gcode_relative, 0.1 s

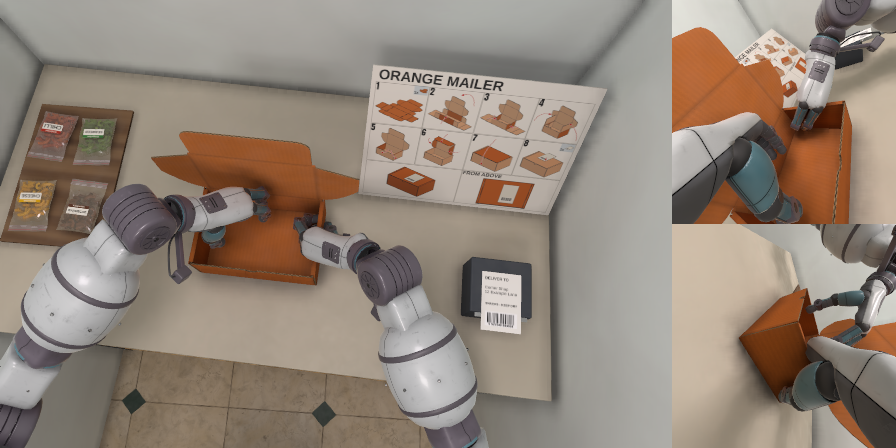R 836 -130 917, 63 2 -78, 1 100 4, 4, tips 20 62 151, 30 86 154, 6 88 154. L 800 42 977, 3 0 -100, -68 73 -2, 77, tips 21 -10 153, 30 -107 155, 5 -107 155. Base. Camera 533 -183 1895, 31 4 -95, 12 -99 0

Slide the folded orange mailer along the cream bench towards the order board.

T1 G91 G1 X-6.9 Y-1.3 Z0.7 A0.0 B0.0 C-0.6 S0.3
T1 M100 (thumb) 0.1 2.1 -1.1
T1 M100 (index) 0.0 -1.0 0.0
T2 G91 G1 X-5.8 Y-2.0 Z12.3 A0.1 B-0.2 C1.0 S76.7
